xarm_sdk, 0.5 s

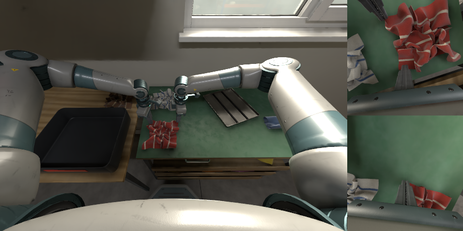R 553 -28 26, -1 4 -100, -100 -7 0, 2. L 547 146 14, -1 -3 -100, -98 20 0, 0. Base. Head 0 52. Camera 131 1 616, 61 0 -79, 0 -100 0
right.set_servo_cartesian([552.8, -27.9, 26.5, 179.8, 2.1, -85.9])
right.set_gripper_position(11)
left.set_servo_cartesian([547.2, 145.8, 13.7, 179.9, -2.0, -101.3])
left.set_gripper_position(0)
base.move(0.0, 0.0, 0.0)
head.move(0.1, 52.0)

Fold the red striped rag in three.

right.set_servo_cartesian([568.3, -59.8, 32.5, 179.7, 0.7, -88.7])
right.set_gripper_position(5)
left.set_servo_cartesian([566.5, 153.0, 11.7, 179.8, -0.5, -96.6])
base.move(0.1, -0.1, 0.0)
head.move(0.2, 52.0)
